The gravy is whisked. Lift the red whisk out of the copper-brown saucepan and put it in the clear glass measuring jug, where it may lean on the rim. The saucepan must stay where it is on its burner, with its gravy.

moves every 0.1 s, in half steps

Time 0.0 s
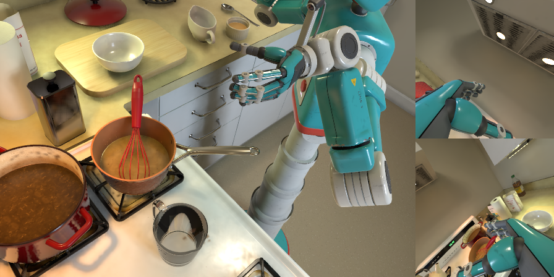C549 R525590440481505402403517519064t510492581i514569582m503570583r492570580l481569568e564631493 L516565334400497503503507600064t510508581i514431582m503430583r492430580l481431568e573607324

R504500501 L504500501t500499500i500501500m500501500r500501500l500501500
L498504501497502497500t500495501i500505501m500505500r500505500l500504502
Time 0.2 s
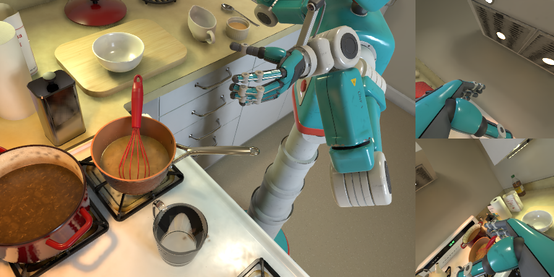C549 R525590439481505402403517519064t510492581i514569582m503570583r492570580l481569568e564631493 L516565334400497503503508600064t510507582i514432582m503431583r492431580l482432568e573607324

L489512503493504494500t500493501i500506501r500505500l500503502
L475526508488508491500i500505500m500505500r500505500l500503502
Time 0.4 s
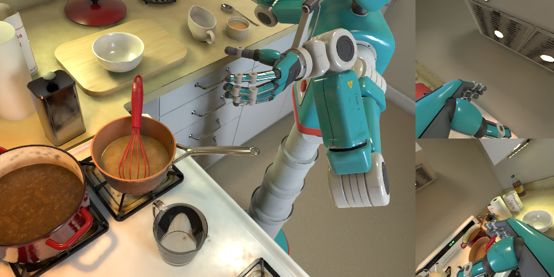C549 R525590439481505402403517519064t510492581i514569582m503570583r492570580l481569568e564631493 L515566334400499504504510599059t510503582i514435583m503434583r492434580l481434569e572608324

L461540517481514485500t500494501i500502500m500501500r500503500
L450550526476516479500t500482500i500509501m500505500r500502500l500502501
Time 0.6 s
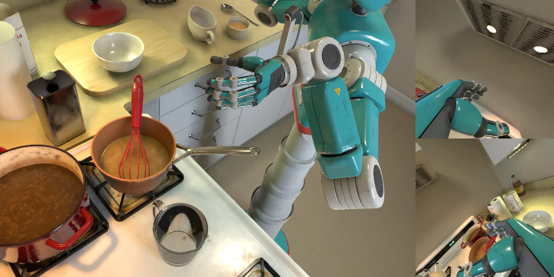C549 R525591439481505402403517519064t510492581i514569582m503570583r492570580l481569568e564631493 L509572337401507510511518598052t510498583i514438583m503436583r492437580l481436570e571610325

L446554533476516479500t500494500i500504500m500502500
L448558542476516479500t501486499i500508500m500505500
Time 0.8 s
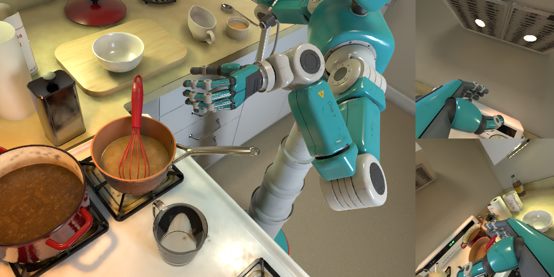C549 R525590439481505402403517519064t510492581i514569582m503570583r492570580l481569568e564631493 L503578341402516515519525595040t510490583i514443583m503439583r492437580l481437570e571610325

L451560551478514480500t500511499i500495499m500499500
L454560558478514482500t500511499
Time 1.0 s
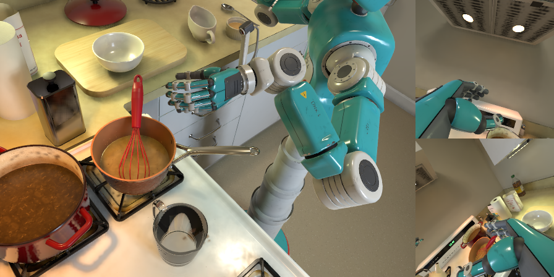C549 R525590439481505402403517519064t510492581i514569582m503570583r492570580l481569568e564631493 L498585346405524518525531592043t510493583i514442583m503439583r492437580l481437570e569610325

R501498502 L456560565478516482500
L463560569478514480500
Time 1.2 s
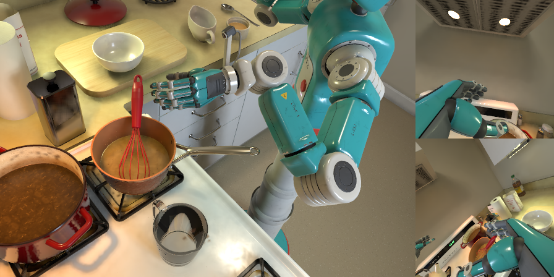C549 R525590440481505402403517519064t510492581i514569582m503570583r492570580l481569568e564631493 L493592353408532521532536587052t510499582i514438583m503438583r492437580l481437570e563615328

L471560571480514480500
L477560572480514482500
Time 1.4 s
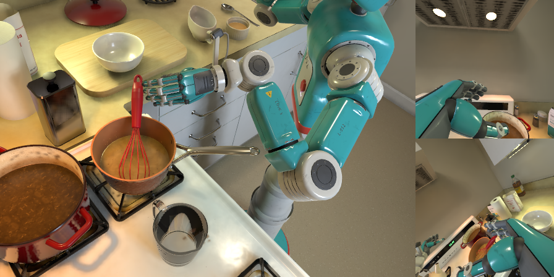C549 R525590440481505402403517519064t510492581i514569582m503570583r492570580l481569568e564631493 L490597359410538522538539584052t510500582i514438583m503438583r492437580l481437570e558619332

L481560574478514482500
L485558573478516480500
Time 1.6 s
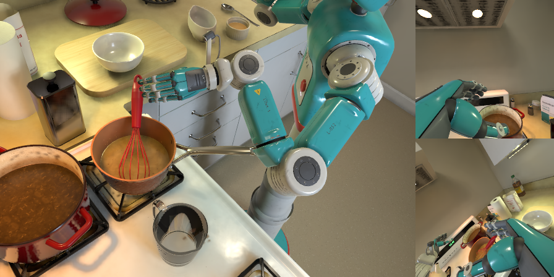C549 R525590440481505402403517519064t510492581i514569582m503570583r492570580l481569568e564631493 L487605369416548524546544577053t510500582i514438583m503438583r492437580l481437570e554622336

L491560574478516480500
L496558569476516479500e472516534
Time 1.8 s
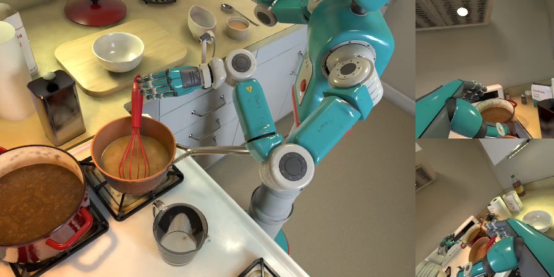C549 R525590440481505402403517519064t510492581i514569582m503570583r492570580l481569568e564631493 L486612377421556524554546570053t510500582i514438583m503438583r492437580l481437570e551625340

L500556564476516479500e475512531
L499554558476516479500e477510531
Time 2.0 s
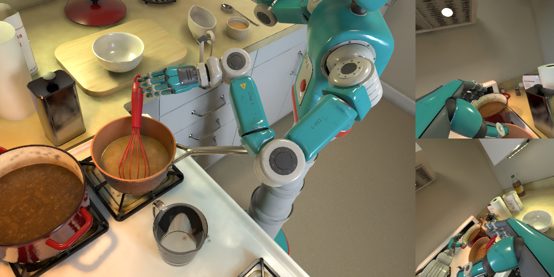C549 R525590440481505402403517519064t510492581i514569582m503570583r492570580l481569568e564631493 L486618383427564523562548563053t510500582i514438583m503438583r492437580l481437570e548626343

L495552552478516480500
L490550547478516480500
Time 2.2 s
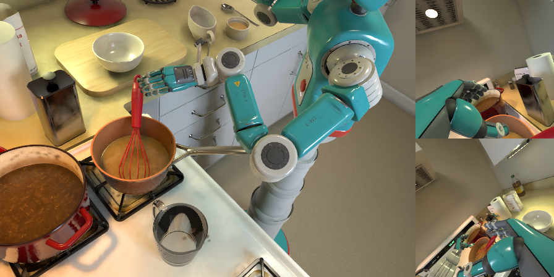C549 R525590440481505402403517519064t510492581i514569582m503570583r492570580l481569568e564631493 L485624389433571522569548555053t510500582i514438583m503438583r492437580l481437570e546627347

L485550542476516479500
L480550536476516479500
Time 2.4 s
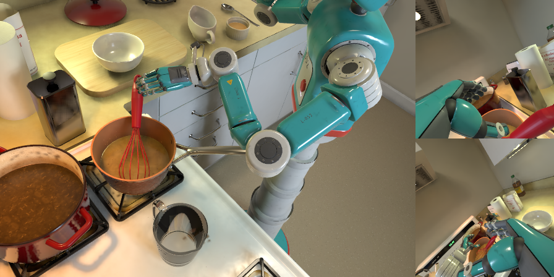C549 R525590440481505402403517519064t510492581i514569582m503570583r492570580l481569568e564631493 L483629393440578518575547547053t510500582i514438583m503438583r492437580l481437570e544628350

L478552529476516479500
L482546522480514480500
